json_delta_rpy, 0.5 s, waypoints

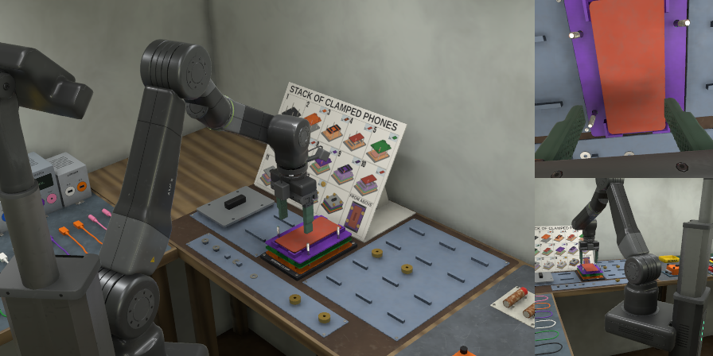R 514 -269 94, 0 0 -100, -67 -74 0, 78. Camera -1004 -496 1038, 87 16 -47, 15 -99 -7

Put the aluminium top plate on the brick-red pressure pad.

{"arm": {"position": {"x": 134.4, "y": 136.8, "z": 6.3}, "rotation": {"roll": 0.0, "pitch": 0.3, "yaw": 0.5}, "grip": 0.27}}
